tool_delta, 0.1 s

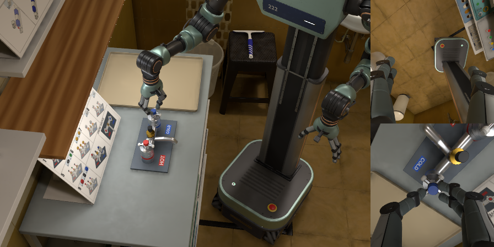R -132 1261 1156, 0 100 0, -80 0 -59, 22, tips 0 -20 146, 12 19 147, -12 19 147. L 477 1273 973, -1 100 2, -75 -2 66, 126, tips 0 75 145, 12 -74 147, -12 -74 147. Base. Camera 2244, 0 76 65, 100 1 0

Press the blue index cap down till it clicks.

R500499496500500500501t500500500i500500500m500500500 L500500500 B500500500
